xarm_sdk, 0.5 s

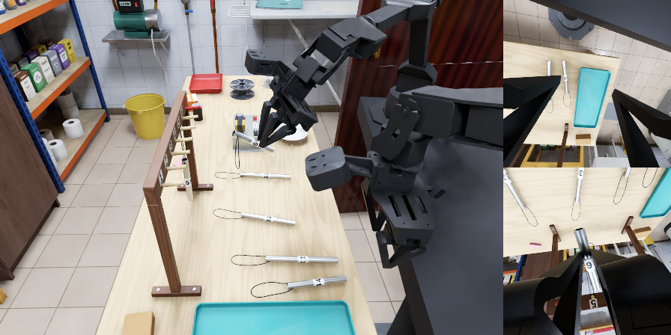R 467 -26 205, 54 18 -82, -33 94 -1, 11. L 281 179 181, 0 5 -100, -3 100 5, 66. Camera 420 500 545, 10 -79 -61, -99 -12 -1
right.set_servo_cartesian([466.6, -25.7, 205.1, -179.4, 35.1, -160.3])
right.set_gripper_position(139)
left.set_servo_cartesian([281.2, 179.0, 180.6, 177.2, -0.1, -178.5])
left.set_gripper_position(850)

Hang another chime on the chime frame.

right.set_servo_cartesian([524.2, -52.3, 275.0, -179.4, 48.6, -161.0])
right.set_gripper_position(10)
